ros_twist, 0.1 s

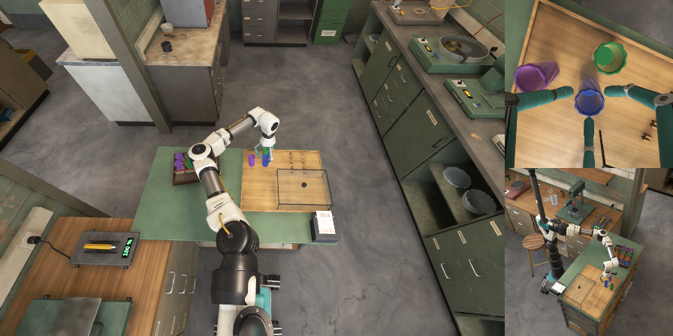R -81 -770 87, 0 0 -100, -99 11 0, 50, tips 0 -32 199, 27 16 199, -27 16 199. Base. Head -88 58. Camera -23 -83 1079, 2 -52 -85, -100 -3 0

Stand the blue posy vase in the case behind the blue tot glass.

twist: {linear: {x: -0.001, y: -0.003, z: -0.017}, angular: {x: 0.00, y: 0.00, z: 0.00}}
gripper: {position: 0.042}
thumb: {thumb_x: 0.000, thumb_y: 0.012, thumb_z: 0.000}
index: {index_x: -0.012, index_y: -0.006, index_z: 0.000}
middle: {middle_x: 0.010, middle_y: -0.005, middle_z: 0.000}
cmd_vel: {linear: {x: 0.000, y: 0.000}, angular: {z: 0.00}}
head: {pan: 0.00, tilt: 0.00}
